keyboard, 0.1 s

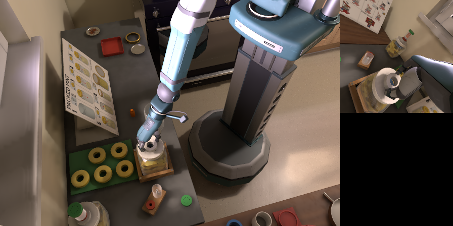R -93 876 464, 0 100 0, -76 0 -66, 31, tips 16 14 125, 13 77 125, 6 44 69. Base. Camera 1828, -2 82 57, 100 2 0

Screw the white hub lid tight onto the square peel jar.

> z4 thumb -7 0 0 index 6 -1 0
